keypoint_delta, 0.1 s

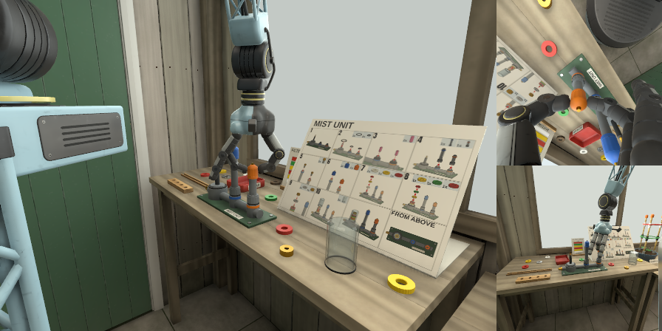R 8 176 688, -2 100 7, -100 -3 8, 26, tips 0 -27 158, 30 100 175, 0 22 161, -30 100 175. Camera 312, 0 23 97, 100 1 0

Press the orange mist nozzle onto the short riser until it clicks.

R500484500505500500496500500t500499499i500500500m500500499r500499500
